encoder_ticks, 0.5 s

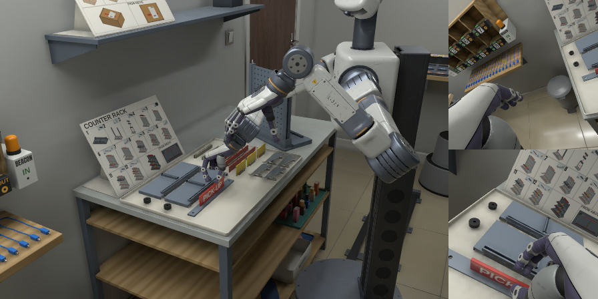R joints 67 -12 -92 71 28 -83 112, 543 207 78, 8 25 -97, 95 -32 0, 18, tips 15 30 124, 24 63 125, 7 63 125, -10 40 66, -22 39 59. L joints -35 73 79 111 88 -97 5, 363 532 383, 0 0 -100, -100 0 0, 96, tips 15 12 123, 21 -106 124, 4 -106 125, -13 -107 122, -28 -104 102. Torso joints 720. Base. Camera 252 1544 791, 17 -90 -40, -98 -17 -2
2813,1915,1005,2860,2372,1105,3320,18,15,30,124,24,63,125,7,63,125,-10,40,66,-22,39,59,1646,2884,2945,3316,3044,942,2107,96,15,12,123,21,-106,124,4,-106,125,-13,-107,122,-28,-104,102,720,0,0,2048

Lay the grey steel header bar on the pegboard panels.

2802,1915,1001,2848,2361,1117,3323,18,15,30,124,24,63,125,7,63,125,-10,40,66,-21,39,59,1646,2885,2946,3315,3044,941,2107,96,15,12,123,21,-106,124,4,-106,125,-13,-107,122,-28,-104,102,720,0,0,2048
